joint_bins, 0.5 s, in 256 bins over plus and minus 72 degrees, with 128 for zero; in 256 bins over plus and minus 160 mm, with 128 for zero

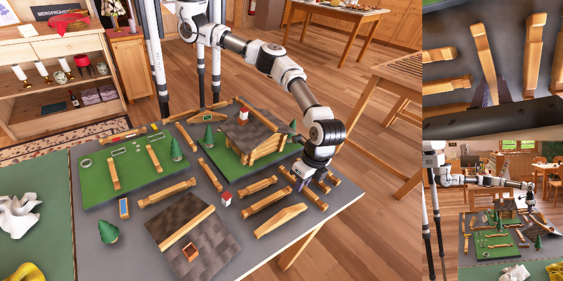R joints -39 82 94 52 94 82 155, 895 143 817, 0 0 -100, -18 98 0, 17. Torso joints 663. Base. Camera 1160 -268 1372, -69 26 -67, 35 94 0

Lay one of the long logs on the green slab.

129 134 122 138 127 137 109 0 128 128 128 128
